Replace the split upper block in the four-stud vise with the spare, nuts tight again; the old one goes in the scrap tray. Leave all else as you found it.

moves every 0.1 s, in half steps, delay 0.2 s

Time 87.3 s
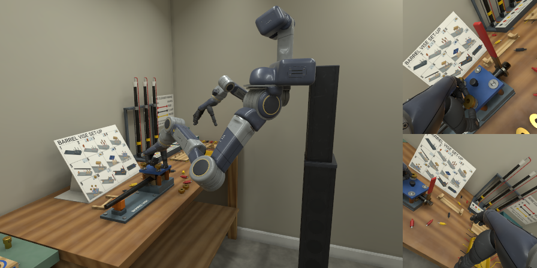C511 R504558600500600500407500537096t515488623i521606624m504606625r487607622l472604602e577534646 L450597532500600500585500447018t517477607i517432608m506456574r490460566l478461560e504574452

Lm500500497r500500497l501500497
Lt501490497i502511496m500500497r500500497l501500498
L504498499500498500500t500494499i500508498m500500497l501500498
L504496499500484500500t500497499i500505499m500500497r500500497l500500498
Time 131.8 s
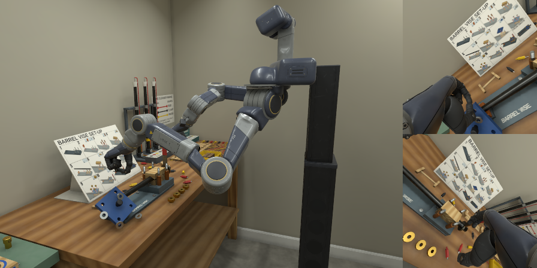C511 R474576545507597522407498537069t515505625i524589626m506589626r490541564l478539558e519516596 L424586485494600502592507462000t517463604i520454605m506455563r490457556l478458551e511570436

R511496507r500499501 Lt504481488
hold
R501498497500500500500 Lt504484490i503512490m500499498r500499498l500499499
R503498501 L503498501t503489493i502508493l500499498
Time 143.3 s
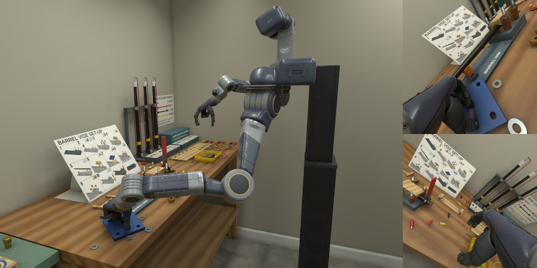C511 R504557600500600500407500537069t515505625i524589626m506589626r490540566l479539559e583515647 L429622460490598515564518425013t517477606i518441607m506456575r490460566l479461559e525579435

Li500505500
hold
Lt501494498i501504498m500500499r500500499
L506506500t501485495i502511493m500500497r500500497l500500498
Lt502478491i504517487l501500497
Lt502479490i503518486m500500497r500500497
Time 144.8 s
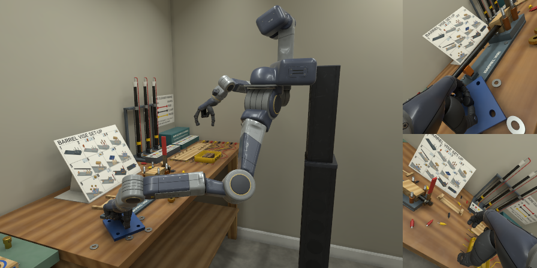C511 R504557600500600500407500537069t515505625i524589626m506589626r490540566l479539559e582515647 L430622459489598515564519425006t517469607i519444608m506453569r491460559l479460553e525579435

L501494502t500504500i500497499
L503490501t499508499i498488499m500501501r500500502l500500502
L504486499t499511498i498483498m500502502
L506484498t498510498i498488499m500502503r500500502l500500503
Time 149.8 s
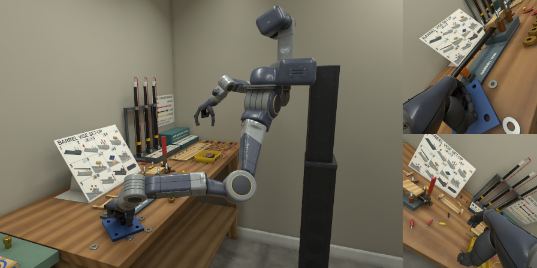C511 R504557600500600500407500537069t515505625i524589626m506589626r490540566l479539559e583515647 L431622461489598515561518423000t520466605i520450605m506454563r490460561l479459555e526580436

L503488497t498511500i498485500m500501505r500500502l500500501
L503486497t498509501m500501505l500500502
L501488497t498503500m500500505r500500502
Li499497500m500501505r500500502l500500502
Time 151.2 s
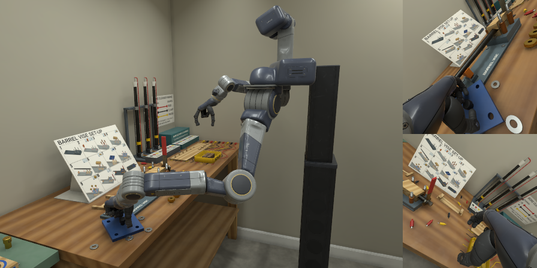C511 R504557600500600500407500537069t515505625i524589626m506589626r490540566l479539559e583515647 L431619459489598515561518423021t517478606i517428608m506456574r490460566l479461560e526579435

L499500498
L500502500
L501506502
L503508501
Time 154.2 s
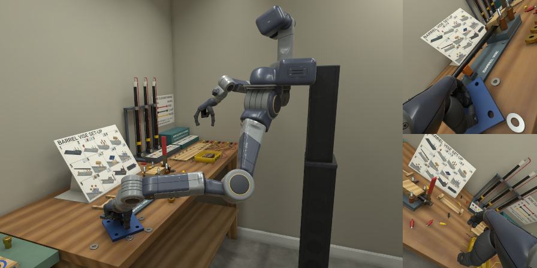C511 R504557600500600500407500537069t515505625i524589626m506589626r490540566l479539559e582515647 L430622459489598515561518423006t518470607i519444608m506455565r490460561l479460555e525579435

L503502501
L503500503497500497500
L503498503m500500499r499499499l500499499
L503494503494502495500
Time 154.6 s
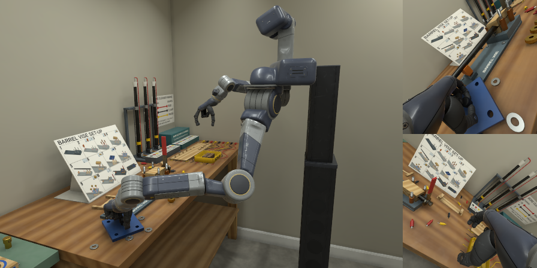C511 R504557600500600500407500537069t515505625i524589626m506589626r490540566l479539559e582515647 L430622459489598515561519423005t518469607i518443608m506455563r491459558l479460553e525579435

L503490503492502494500
L503488501490502495500r500499499l500499499e488484487
L503484501490502495500
L504482499492502496500
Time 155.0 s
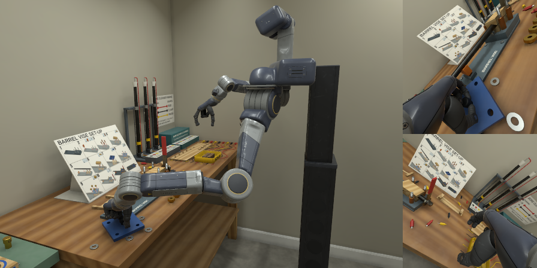C511 R503557600500600500407500537069t515505625i524589626m506589626r490540566l479539559e583515647 L430621459492599511561513422005t519468607i518443608m506455563r490458557l478459552e524578435

L506482498495500497500
L508480500496500499500
L510480499
L512482498
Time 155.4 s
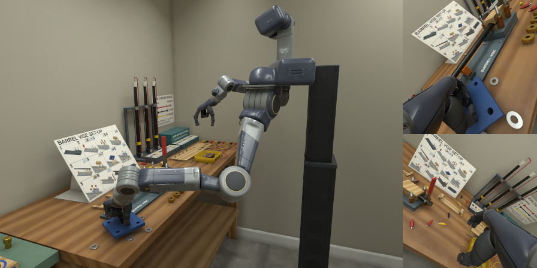C511 R503557600500600500407500537069t515505625i524589626m506589626r490540566l479539559e583515647 L431620458495600507560508421004t519468607i518443609m506455563r490458556l478458551e523576433

L511480496500500500500
L510482497
L506486500
L505490503t499483488i505523483r500499499
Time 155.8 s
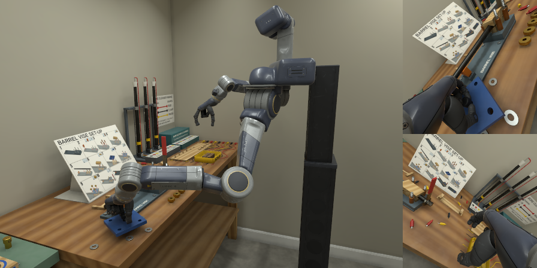C511 R503557600500600501407500537069t515505625i524589626m506589626r490540566l479539559e583514647 L432617458496600506560507420004t519468607i518443609m506455563r490458556l478458551e524576432

L504490501
hold
hold
hold
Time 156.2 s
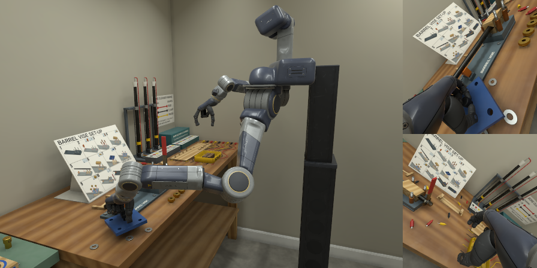C511 R503557600500600501407500537069t515505625i524589626m506589626r490540566l479539559e583514647 L433617458496600506560507420004t519468607i519443609m506455563r490457556l478458551e525576432

hold
L503486501
L503480501
L503472501
L504466501
L504456501
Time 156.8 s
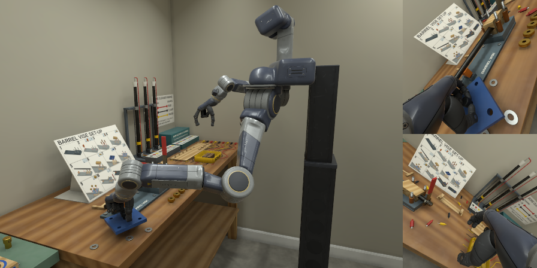C511 R503557600500600501407500537069t515505625i524589626m506589626r490540566l479539559e583515647 L433616458496600506560507420004t519468607i519443609m506455563r490457556l478458551e524576432

L504448501
L503444501
L503442501
L503440503e488478483
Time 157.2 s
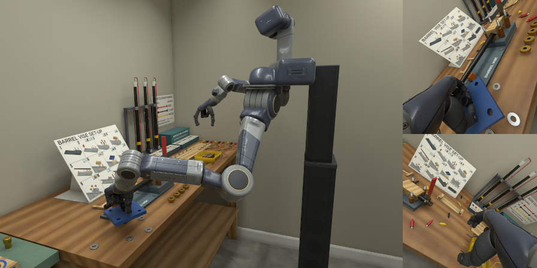C511 R503557600500600501407500537069t515505625i524589626m506589626r490540566l479539559e583515647 L433607457496600506560507420004t519468607i519443609m506455563r490457556l478458551e524574430

L504440505e488478483
L506444513500498500500e490484488
L506448525500496500500t499483488i505523481e490488495
L508454539500494500500e492494500
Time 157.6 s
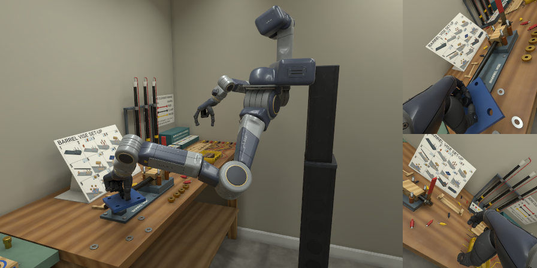C511 R503558600500600501407500537069t515505625i524589626m506589626r490540566l479539559e583515647 L433596458495600506560507421004t519468607i519443609m506455563r490457556l478458551e522571427

L509462550500492500500e491498505
L511472562500490500500e492504509
L510480572500488500500e492508513
L513486582500486500500e489510518
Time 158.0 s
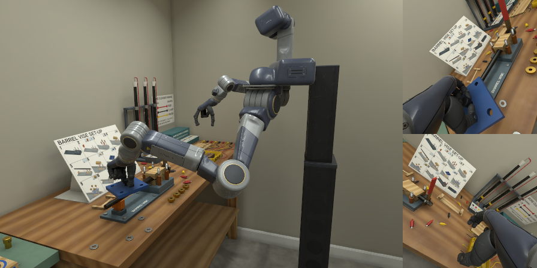C511 R503557600500600501407500537069t515505625i524589626m506589626r490540566l479539559e583515647 L434589465495600506564507423004t518468607i519443609m506455563r490457556l478458551e520570427

L513488588500484500500e486512523
L513490594500484500500e481510525
L514490598500484500500e475508529
L515492602500484500500e470506532
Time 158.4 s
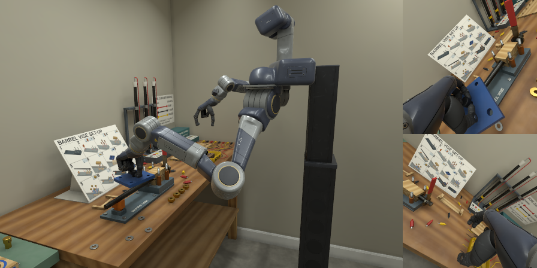C511 R503557600500600501407500537069t515505625i524589626m506589626r490540566l479539559e583515647 L436587485495600505573507432004t518468607i519443609m506455563r490457556l478458551e518572431

L515492602500482500500e463502537
L515492600500482500500e459500542
L514490598501482502500t498484488e456496545
L515490594501484502500e456492547
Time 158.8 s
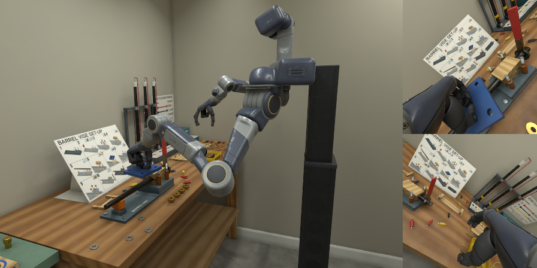C511 R503558600500600500407500537069t515505625i524589626m506589626r490540566l479539559e583514647 L439588507495600504581507442004t518468607i519443609m506455563r490457556l478458551e512574439

L513490588500484500500e455490552
L512492580500486500500e458488553
L511492574500486500500e463488549
L511496562500488500500e470488545
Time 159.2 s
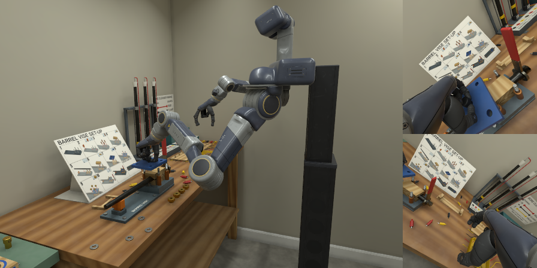C511 R503558600500600500407500537069t515505625i524589626m506589626r490540566l479539559e583514647 L442587525494600503587507451004t518468607i519443609m506455563r490457556l478458551e504573450

L510498551501492502500e478492538
L508500537501494502500e486494529
L506502527500494500500e490496522
L504502513e495498512
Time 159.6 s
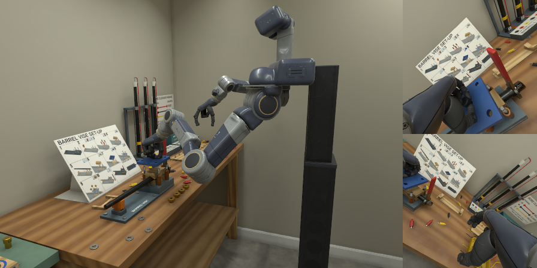C511 R503558600500600500407500537069t515505625i524589626m506589626r490540566l479539559e583515647 L444589541493600503591507459004t518468607i519443609m506455563r490457556l478458551e498571460

L504502505e499500504
hold
L504494499
hold
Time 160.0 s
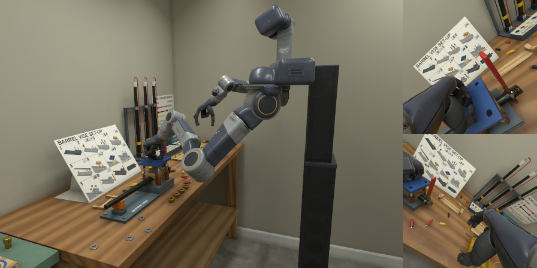C511 R503558600500600500407500537069t515505625i524589626m506589626r490540566l479539559e583514647 L444591544494600503592507461004t517468607i519443609m506455563r490457556l478458551e497571464

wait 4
L503492497
hold
L503492497
hold
hold
hold
L504492499500498500500
L504494499
L502498499500496500500
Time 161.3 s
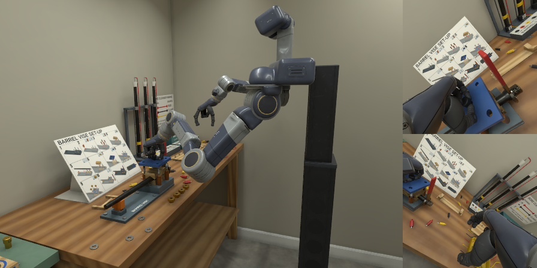C511 R503558600500600500407500537069t515505625i524589626m506589626r490540566l479539559e583514647 L444591544494600503592507461004t517468607i519443609m506455563r490457556l478458551e497571463

L502500499500494500500
L502498499
L504496499500498500500
L504496499
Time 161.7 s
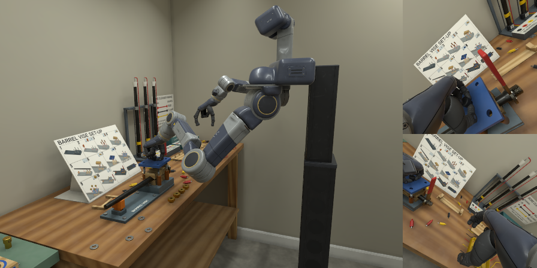C511 R503558600500600500407500537069t515505625i524589626m506589626r490540566l479539559e583514647 L444592544494600502593507464004t517468607i519443609m506455563r490457556l478458551e497572464

L504498499
L501498497
L501500497
L503502497t498484489i505524480
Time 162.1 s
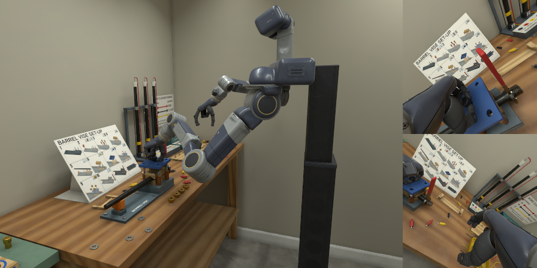C511 R503558600500600500407500537069t515505625i524589626m506589626r490540566l479539559e583514647 L444593544494600502593507464004t517468607i519443609m506455563r490457556l478458551e498572464

L504502499
L502502499
L501504497
L503504497
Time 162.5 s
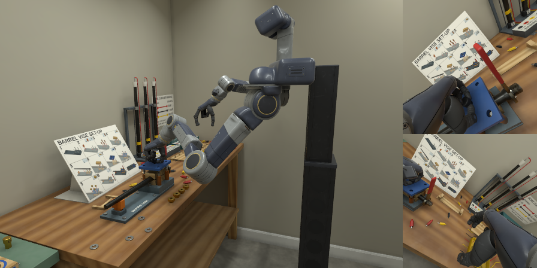C511 R503558600500600500407500537069t515505625i524589626m506589626r490540566l479539559e583514647 L444595544494600502593507464004t517468607i519443609m506455563r490457556l478458551e499573464

L503504497
L501504497
L501502497
L501502497
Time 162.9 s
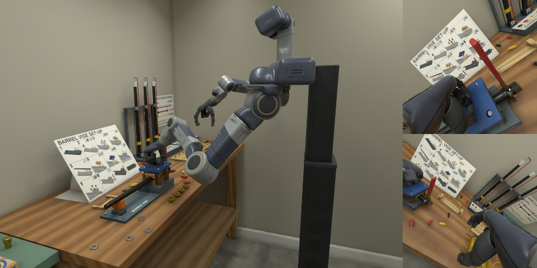C511 R504558600500600500407500537069t515505625i524589626m506589626r490540566l479539559e583514647 L444597544494600502593507464004t517468607i519443609m506455563r490457556l478458551e500574464

L501502497
L503502497e499500496
L503502497e499500496
L501500497502500499500e501502497
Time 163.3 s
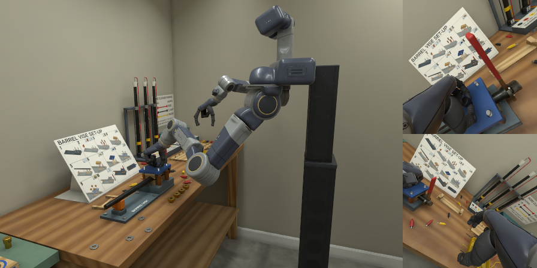C511 R504558600500600500407500537069t515505625i524589626m506589626r490540566l479539559e583514647 L444600544494600502593507465004t517467607i519443609m506455563r490457556l478458551e501575464

L501502497e501502497
L501492497500500500500
hold
hold
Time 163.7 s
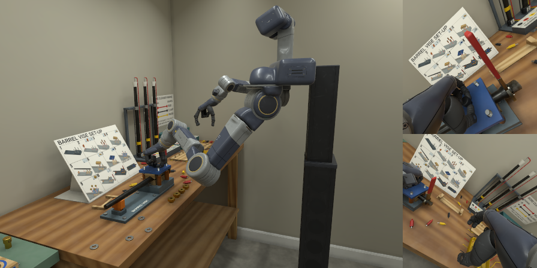C511 R504558600500600500407500537069t515505625i524589626m506589626r490540566l479539559e583515647 L444600544493600503593507465004t517467607i519443609m506455563r490457556l478458551e501575464

hold
hold
hold
L503500497t499487494i504519485
L503502497t499496498i501508496
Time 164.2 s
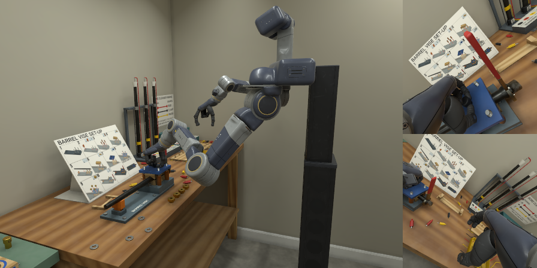C511 R504558600500600500407500537069t515505625i524589626m506589626r490540566l479539559e583515647 L444600544493600502593507465004t517467607i519443610m506455563r490457556l478458551e500575464

Lt500501500i500499500
L501502496t500503500i500498500
L501500496t500504500i500497500
L501496496t500505501i500497500
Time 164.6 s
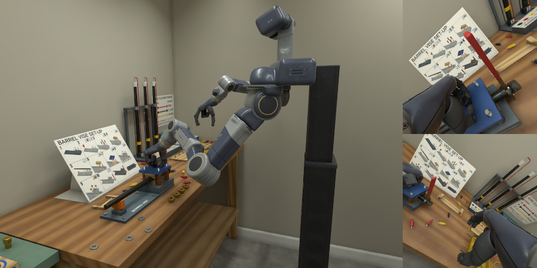C511 R504557600500600500407500537069t515505625i524589626m506589626r490540566l479539559e583515647 L444600544493600502593507465006t517468607i519441610m506455563r490457556l478458551e501575464

L501492497t499512500i499486498m500501505r500502504l501502502
L503482497t498513499i498484497m500502507r500501503l501503503
L504458492t499507499i498489498m500502507r500502507l500501504
L502438480502498499500t500499500i499498500m500500506r500501504l500501503
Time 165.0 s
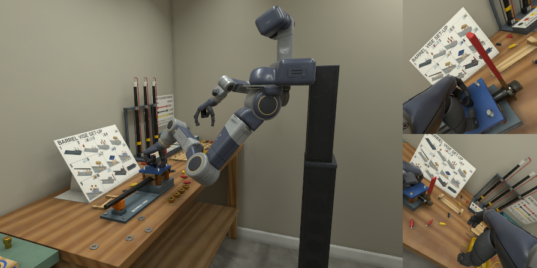C511 R503558600500600500407500537069t515505625i524589626m506589626r490540566l479539559e583515647 L444599544493600502593507465019t516478607i518432609m506456565r490458558l479459552e500575464

L505454442502488499500t501497500i500502500m500500505
L505484402499478498500r500500502l500500502e527512454
L505506383499470496500i500501500l500500502e545522448
L505520381501468496500i500501500r500500502e555530455
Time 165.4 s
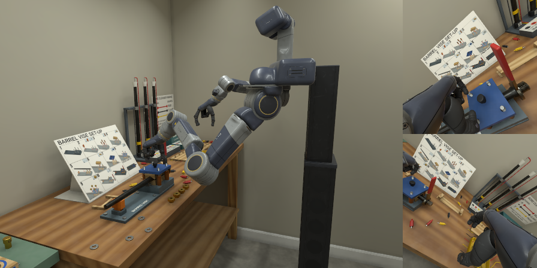C511 R504558600500600500407500537069t515505625i524589626m506589626r490540566l479539559e583515647 L444590535493600503595507471024t516480607i517426608m506457573r490460562l479461556e500573461

L502534386501462496500r500500502l500500502e561534466
L499544391499454496500r500500502e559532480
L498548394499452496500l501500502e557528488
L496550394501452496500e553526494
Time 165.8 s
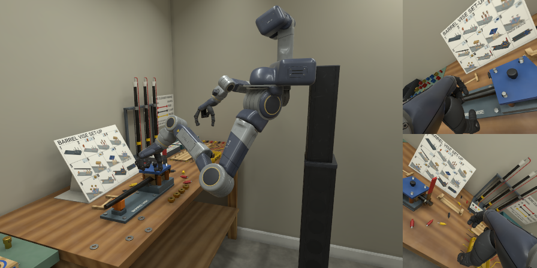C511 R504557600500600500407500537069t515505625i524589626m506589626r490540566l479539559e583515647 L444595510496600502600504498022t517479606i517427608m506457574r490460565l478461558e511580451

L497550396501452496500e547520498
L498548400499454496500e538516501
L499550416499460496500e530514503
L499552437499466498500e523512505
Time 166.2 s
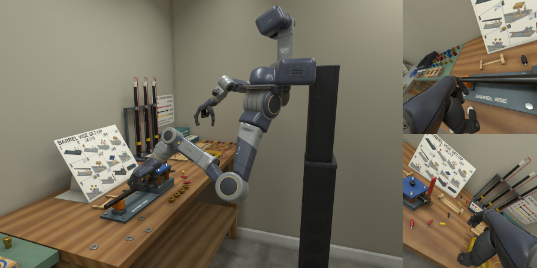C511 R504557600500600500407500537069t515505625i524589626m506589626r490540566l479539559e583515647 L443605490498600502596501529022t517479606i517427608m506457574r490460566l479461560e524586449

L501550464499478498500
L502548487499490498500
L501538496498494501500
L502524499
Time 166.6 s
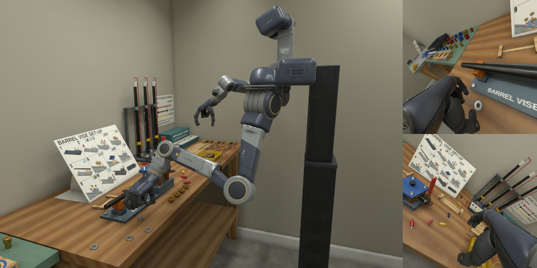C511 R504558600500600500407500537069t515505625i524589626m506589626r490540566l479539559e583515647 L442617476500600501585499553022t517479606i517427608m506457574r490460566l479461560e530589450

L502510499
L502502499
L502500499
hold
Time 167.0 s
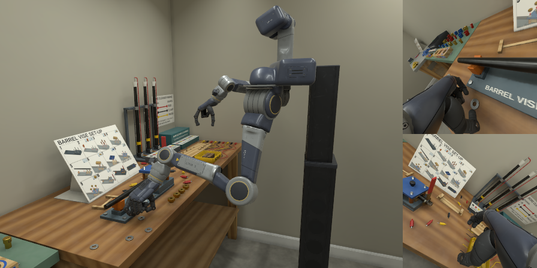C511 R504557600500600500407500537069t515505625i524589626m506589626r490540566l479539559e583515647 L442622475500600501584500554022t517479606i517427608m506457574r490460566l479461560e532590452

hold
hold
hold
L502500499
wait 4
L501500502500498500500
L501504502
L502508499
L502510499
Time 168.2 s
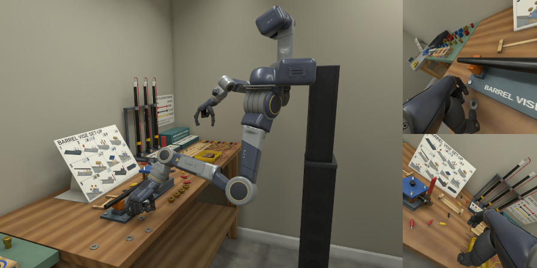C511 R504557600500600500407500537069t515505625i524589626m506589626r490540566l479539559e583515647 L442623476500600500583500555022t517479606i517427608m506457574r490460566l479461560e532590452

L502510499
L502508499500500500500
L502506499
L502506499
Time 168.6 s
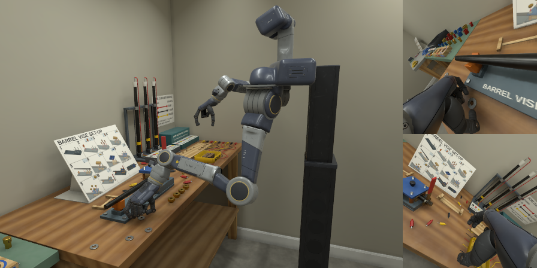C511 R504557600500600500407500537069t515505625i524589626m506589626r490540566l479539559e583515647 L442625476500600501583500555022t517479606i517427608m506457574r490460566l479461560e532590453

L502506499
L502504499
L502504499
L502504499
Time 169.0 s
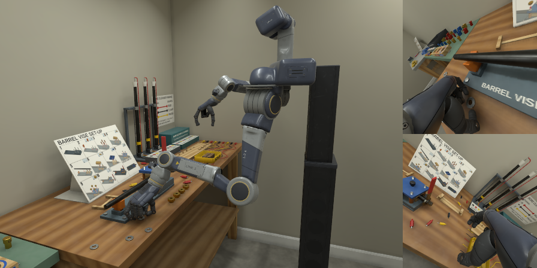C511 R504558600500600500407500537069t515505625i524589626m506589626r490540566l479539559e583515647 L442627476500600500583500555022t517479606i517427608m506457574r490460566l479461560e533590453

hold
L502502499
hold
L502500499
hold
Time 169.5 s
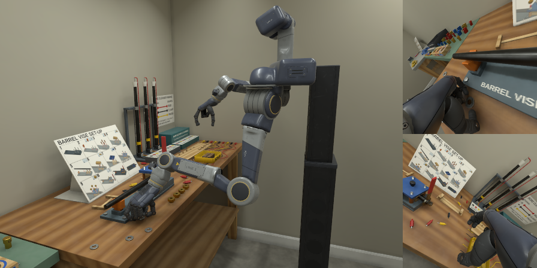C511 R504557600500600500407500537069t515505625i524589626m506589626r490540566l479539559e583515647 L442627476500600500583500555022t517479606i517428607m506457574r490460566l479461560e533591453

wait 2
Li500500501
hold
Lt500499500
L502500499t500495500i500505500
hold
L502498499i501505500
Lt501498500i501505500
Li501505500
Lt500498500i500505500
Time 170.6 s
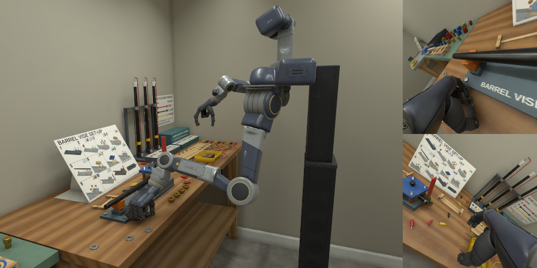C511 R504558600500600500407500537069t515505625i524589626m506589626r490540566l479539559e583515647 L442627476500600500583500555016t517475606i517432607m506457574r490460566l479461560e533591453

Lt500497500i500505500
Lt499500500i499500500
Lt500498499i500502499m500500499r500500499l500500499
Lt500496498i501504498m500500497r500500497l500500497
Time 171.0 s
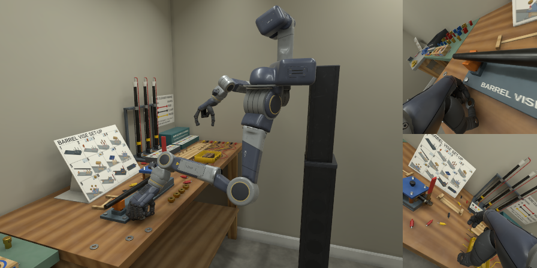C511 R504557600500600500407500537069t515505625i524589626m506589626r490540566l479539559e583515647 L442627476500600500583500555012t517473607i518437608m506457574r490460566l479461560e533591453

hold
Lt500495498i501506497m500500497r500500497l501500497
Lm500500497r500500497l501499498
Lm500500497l501499498
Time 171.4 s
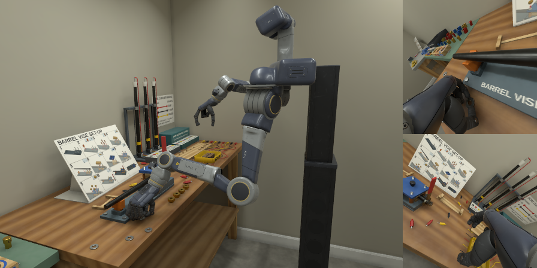C511 R504557600500600500407500537069t515505625i524589626m506589626r490540566l479539559e583515647 L442627476500600500583500555011t517472607i518436608m506457571r490460563l479461557e533591453

Lm500500497r500500497l500500498
L502496499
L502490499m500500497r499500497l500500498
L501484497
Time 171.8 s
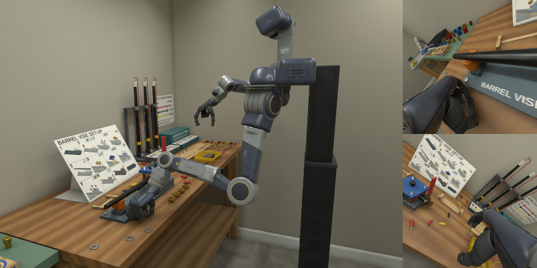C511 R504557600500600500407500537069t515505625i524589626m506589626r490540566l479539559e583515647 L442627476500600500583500555011t517472607i518436608m506457568r491460560l479460555e533591453

L501480497m500500497r500499498l500499498
L502478499
L502474499
L503460503500506500500m500499499r499499499l500499499
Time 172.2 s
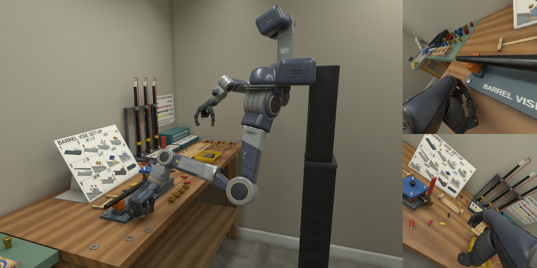C511 R504557600500600500407500537069t515505625i524589626m506589626r490540566l479539559e583515647 L442624476500600500583500555011t517472607i518436608m506457564r490459557l479460552e532590453

L504442511500514500500
L502432533500526500500e469484482
L500430559500544500500m500499500r500498499e458476480
L497434578499556498500e450472482
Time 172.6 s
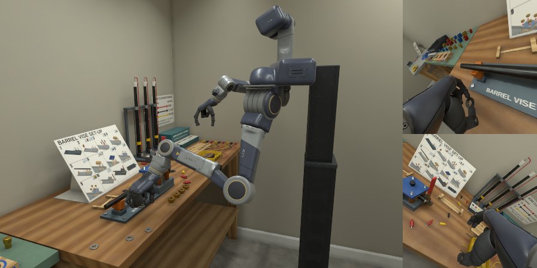C511 R504557600500600500407500537069t515505625i524589626m506589626r490540566l479539559e583515647 L442613478500600500587500549012t517472607i518436608m506456563r490458556l478459551e530589452

L495440590500558500500e444470488
L494442594500558500500e439466494
L494442594502560499500e437462499
L494450596502554499500e438462509
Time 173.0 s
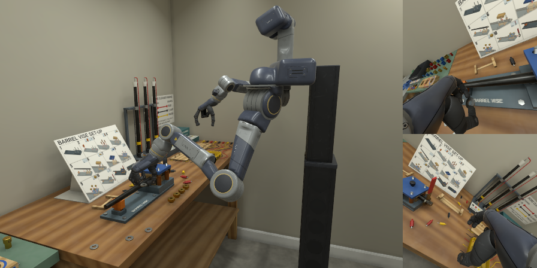C511 R504558600500600500407500537069t515505625i524589626m506589626r490540566l479539559e583515647 L442600496500600499600500510012t517472607i518436608m506455563r490457556l478459551e520583448

L494464600502546499500e438464522
L495478604503536501500e442468535
L496490606501528502500e449472545
L496496608501524502500e454472552
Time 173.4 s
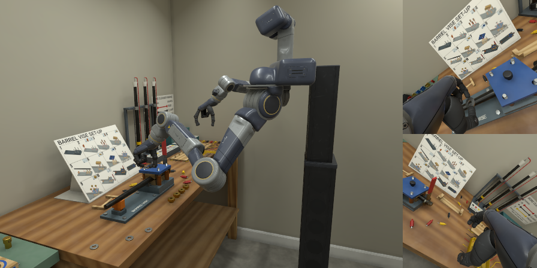C511 R504558600500600500407500537069t515505625i524589626m506589626r490540566l479539559e583515647 L440590518501600499596499471012t517472607i518436608m506455563r490457556l478459551e505575451

L496498606502524499500e457472557
L495500598502522499500e465474557
L495500585503518501500e472476553
L498506568503514501500e482484541
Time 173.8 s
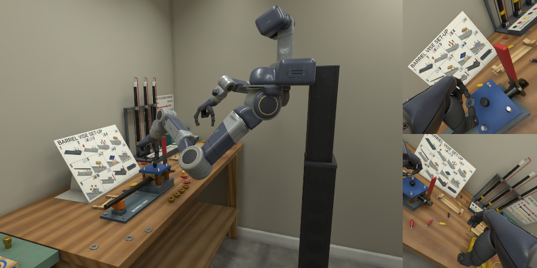C511 R504558600500600500407500537069t515505625i524589626m506589626r490540566l479539559e583515647 L439590542501600499588499453012t517472607i518436608m506455563r490457556l478459551e495568462

L498518547501510502500
L500524525501506502500
L500522508
L502514499
